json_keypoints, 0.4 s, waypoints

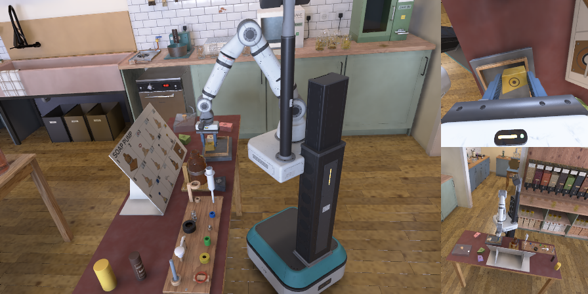R 255 365 84, 0 0 -100, 63 78 0, 49. Base. Camera -957 899 850, 77 -38 -51, -49 -87 -9
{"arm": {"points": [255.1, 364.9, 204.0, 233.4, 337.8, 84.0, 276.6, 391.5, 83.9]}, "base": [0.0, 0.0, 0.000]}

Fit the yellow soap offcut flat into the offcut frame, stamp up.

{"arm": {"points": [255.9, 364.4, 199.7, 234.9, 340.7, 79.7, 274.7, 389.9, 79.7]}}
